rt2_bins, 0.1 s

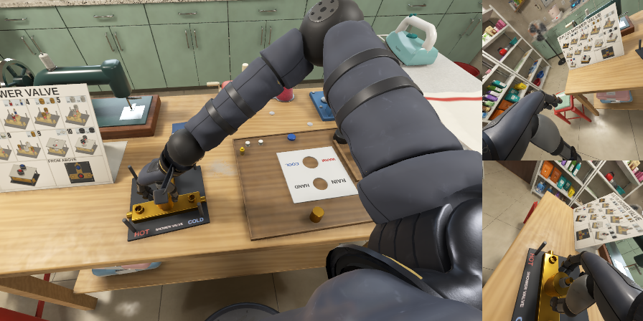R 486 -12 80, 0 -2 -100, 66 75 -1, 49, tips 15 15 124, 24 78 125, 6 79 125, -10 41 65, -22 40 59. L 291 465 314, 0 0 -100, -98 -18 0, 96, tips 15 12 123, 21 -106 124, 4 -106 125, -13 -107 122, -28 -104 102. Base. Head -30 50. Camera 117 -40 594, 56 -32 -77, -50 -87 0

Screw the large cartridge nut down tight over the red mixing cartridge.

0 128 128 128 129 129 135 125 128 128 128 128 128 128 128 128 128 128 127 129 128 128 128 128 128 128 128 128 128 0 128 128 128 128 128 128 128 128 128 128 128 128 128 128 128 128 128 128 128 128
